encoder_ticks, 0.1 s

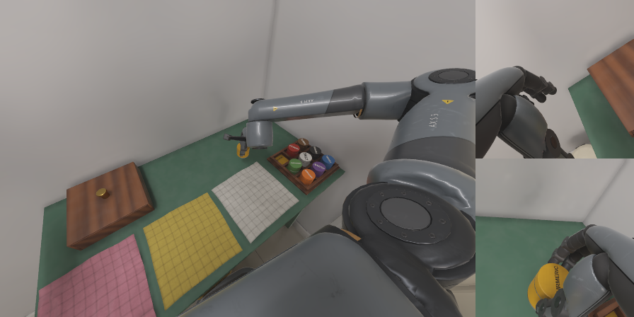R joints 72 89 -81 123 -135 63 -75, 534 -258 912, 20 12 -97, 82 -56 10, 45, tips 17 16 124, 26 77 125, 6 78 125, -13 42 57. L joints -11 57 35 138 57 -99 34, 420 438 1059, 0 -1 -100, -96 -26 0, 96, tips 17 13 122, 29 -106 123, 6 -107 125, -18 -107 121. Torso joints 627. Base. Head -26 49. Camera 121 -34 1379, 59 -29 -75, -44 -90 0
2866,3056,1123,3444,511,2768,1199,45,17,16,124,26,77,125,6,78,125,-13,42,57,1923,2696,2450,3618,2701,926,2432,96,17,13,122,29,-106,123,6,-107,125,-18,-107,121,627,0,0,2048,1754,2603

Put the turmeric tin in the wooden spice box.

2846,3136,1118,3465,516,2705,1167,30,18,36,120,25,67,124,6,68,122,-13,41,57,1923,2696,2451,3619,2700,926,2432,96,17,13,122,29,-106,124,6,-107,125,-18,-107,121,627,0,0,2048,1755,2603
